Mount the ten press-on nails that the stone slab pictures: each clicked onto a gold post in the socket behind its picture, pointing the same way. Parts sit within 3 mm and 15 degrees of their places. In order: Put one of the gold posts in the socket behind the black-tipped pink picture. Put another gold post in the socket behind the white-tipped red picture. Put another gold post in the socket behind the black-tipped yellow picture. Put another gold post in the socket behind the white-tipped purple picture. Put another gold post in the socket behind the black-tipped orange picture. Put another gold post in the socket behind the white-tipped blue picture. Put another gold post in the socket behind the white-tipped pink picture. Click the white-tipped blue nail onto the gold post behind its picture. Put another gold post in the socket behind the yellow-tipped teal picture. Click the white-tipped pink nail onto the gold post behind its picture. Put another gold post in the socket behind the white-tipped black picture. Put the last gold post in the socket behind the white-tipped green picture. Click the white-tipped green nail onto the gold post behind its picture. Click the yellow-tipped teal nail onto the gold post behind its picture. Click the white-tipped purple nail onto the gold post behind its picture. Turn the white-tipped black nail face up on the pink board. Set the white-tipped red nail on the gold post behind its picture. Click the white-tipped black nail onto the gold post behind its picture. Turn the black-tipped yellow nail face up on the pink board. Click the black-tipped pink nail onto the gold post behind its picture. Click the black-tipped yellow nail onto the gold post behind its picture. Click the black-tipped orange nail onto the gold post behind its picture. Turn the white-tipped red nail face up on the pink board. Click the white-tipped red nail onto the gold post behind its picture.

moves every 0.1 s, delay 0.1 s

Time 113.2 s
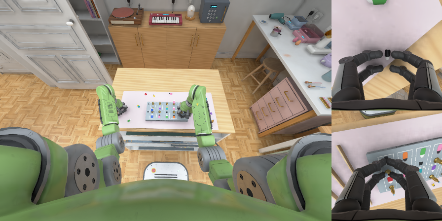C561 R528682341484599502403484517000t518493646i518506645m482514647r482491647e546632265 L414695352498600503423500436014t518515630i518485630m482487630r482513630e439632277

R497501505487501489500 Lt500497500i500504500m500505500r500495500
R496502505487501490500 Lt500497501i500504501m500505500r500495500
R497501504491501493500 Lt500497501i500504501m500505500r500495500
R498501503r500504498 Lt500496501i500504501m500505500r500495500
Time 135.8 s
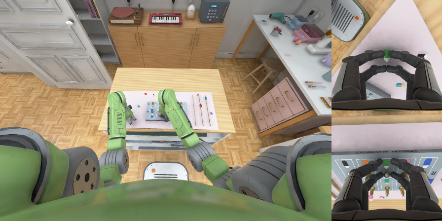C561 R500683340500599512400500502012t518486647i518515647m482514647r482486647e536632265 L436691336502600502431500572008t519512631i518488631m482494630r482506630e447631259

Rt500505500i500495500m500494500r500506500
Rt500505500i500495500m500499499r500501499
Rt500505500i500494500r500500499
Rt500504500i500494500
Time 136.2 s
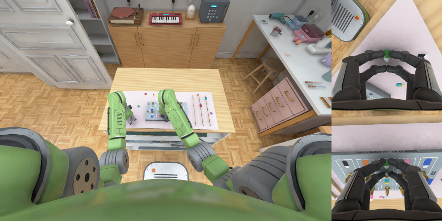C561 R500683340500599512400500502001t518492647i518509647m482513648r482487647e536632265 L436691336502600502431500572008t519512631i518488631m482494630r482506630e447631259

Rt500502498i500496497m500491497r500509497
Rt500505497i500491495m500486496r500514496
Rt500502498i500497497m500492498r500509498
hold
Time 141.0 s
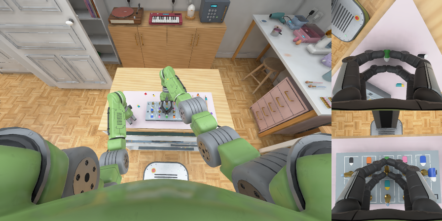C561 R501680345499587450400500502000t518494646i518507645m482510646r482490646e526606305 L436691336502600502431500572008t519512631i518488631m482494630r482506630e447631258

Rr500509497
Rm500491497
hold
hold
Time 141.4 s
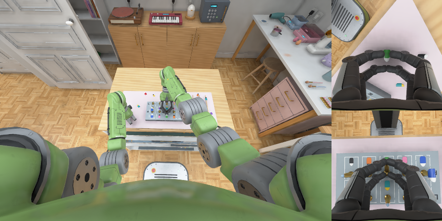C561 R501680345499587450400500502000t518494645i518506645m482509646r482491646e526606305 L436691336502600502431500572008t519512631i518488631m482494630r482506630e447631258

hold
R501501497i500494498
Rt500501500i500497499m500494498r500506498
R501501498t500495500i500504500m500501499r500498499
Rt500495501i500505501m500502500r500498500
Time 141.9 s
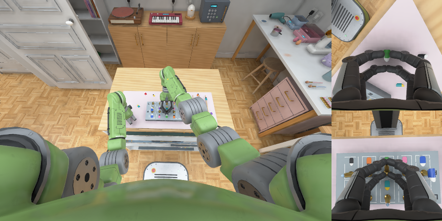C561 R501680345499587450400500502000t518494646i518507646m482509646r482491647e526606305 L436691336502600502431500572008t519512631i518488631m482494630r482506630e447631258

R501500498t500490501i500510501m500508500r500492500
Rt500491501i500510501m500511501r500489501
hold
Rm500504500r500496500
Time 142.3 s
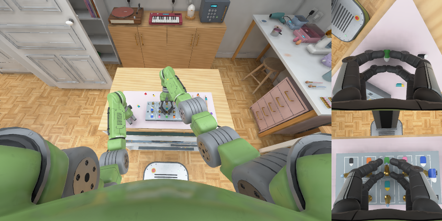C561 R501680345499586450400500502019t518482647i518517647m482519647r482481647e526606305 L436691336502600502431500572008t519512631i518488631m482494630r482506630e447631258

Rr500501500
R501499499501500500500m500499500
R501498496506500500500m500499500r500501500
R501498493511500500500 Lt500493495i500507497
R500499490517500500500
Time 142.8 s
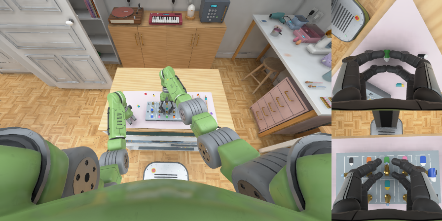C561 R501680344499589454400500502021t518482647i518519647m482519647r482482647e528611299 L436691336502600502431500572008t519512631i518488631m482494630r482506630e447631258

R500499490520500500500
R500501490522500500500
R500503491522500499500
R500505492522500499500
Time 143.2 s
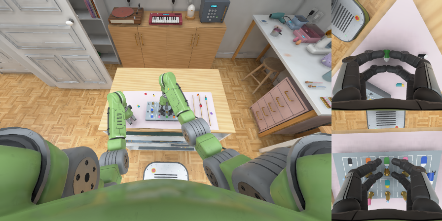C561 R500680342499598481400500502021t518482647i518519647m482519647r482481647e532623280 L436691336502600502431500572008t519512631i518488631m482494630r482506630e447631259

R500506493522500499500
R501505494519500500500
R500503494515500500500
R500501496509500500500
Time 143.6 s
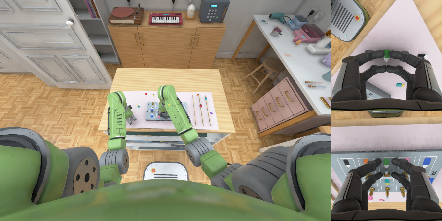C561 R501682341501600507400500502021t518482647i518519647m482519647r482481647e535631268 L436691336502600502431500572008t519512631i518488631m482494630r482506630e447631259

R500501498
hold
hold
hold
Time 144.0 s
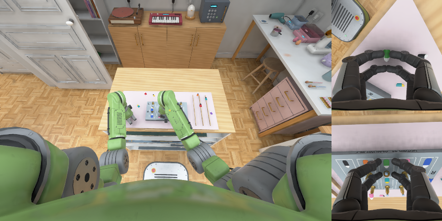C561 R500683340501599515400500503021t518482647i518519647m482519647r482481647e536633264 L436691336502600502431500572008t519512631i518488631m482494630r482506630e447631259

hold
R501500498
R502500497499500500500
hold
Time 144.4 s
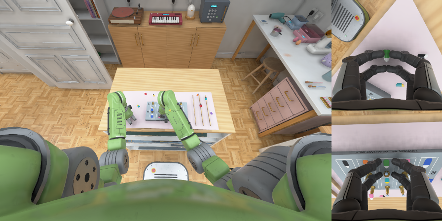C561 R501683340501599515400500502021t518482647i518519647m482519647r482481647e536633264 L436691336502600502431500572008t519512631i518488631m482494630r482506630e447631259

R501500499t500503500i500497500m500497500r500503500
Rt500506500i500495500m500495500r500505500
Ri500495500m500495500r500505500
Rt500506500i500495500m500495500r500505500
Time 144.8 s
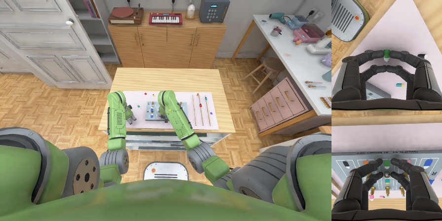C561 R501683340501599514400500503012t518486647i518515647m482515647r482485647e536633264 L436691336502600502431500572008t519512631i518488631m482494630r482506630e447631259

Rt500506500i500495500m500495500r500505500
Rt500506500i500495500m500495500r500505500
Rt500506500i500495500m500499500r500501500
Ri500494500m500500499
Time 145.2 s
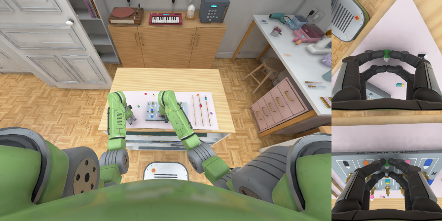C561 R501683340501599514400500503002t518493647i518510647m482513647r482487648e536633264 L436691336502600502431500572008t519512631i518488631m482494630r482506630e447631259

Ri500494500m500500499
Rt500503498i500495497m500492497r500508497
hold
Rr500508497
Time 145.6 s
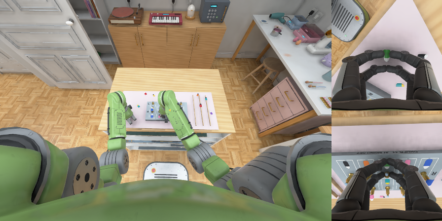C561 R501683340501599514400500503000t518494647i518507647m482512647r482488647e536633264 L436691336502600502431500572008t519512631i518488631m482494630r482506630e447631259

Ri500496498
hold
hold
Rt500503499
Lt500494496i500508496
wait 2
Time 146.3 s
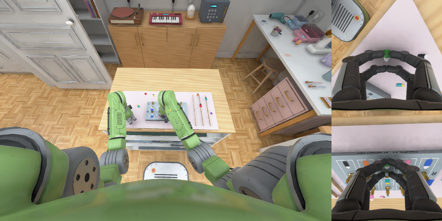C561 R501683340501599514400500503000t518495646i518508646m482512647r482488647e536633264 L436691336502600502431500572008t519512631i518488631m482494630r482506630e447631259

R501498498
R501496497
R500495496
R500495497
R501495499498499501500
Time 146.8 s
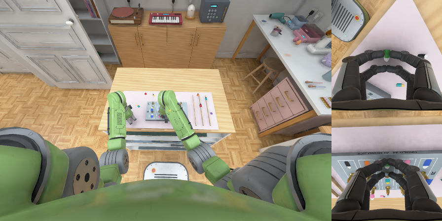C561 R501682339501599514400500503000t518495646i518508646m482512647r482488647e537633263 L436691336502600502431500572008t519512631i518488631m482494630r482506630e447631259

R501494501494499501500
R501494504491499502500t500502499
R501494506488499503500
R502495507486498503500
